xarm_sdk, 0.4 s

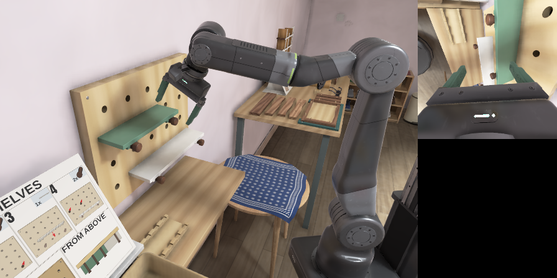R 542 -232 428, 39 -25 -88, 75 -48 47, 101. Base. Camera 544 546 743, -12 -87 -47, -99 12 2
arm.set_servo_cartesian([542.1, -231.7, 427.9, 152.2, -0.1, 57.5])
arm.set_gripper_position(784)
base.move(0.0, 0.0, 0.0)

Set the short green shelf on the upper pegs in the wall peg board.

arm.set_servo_cartesian([539.5, -230.6, 428.6, 152.9, 0.1, 57.5])
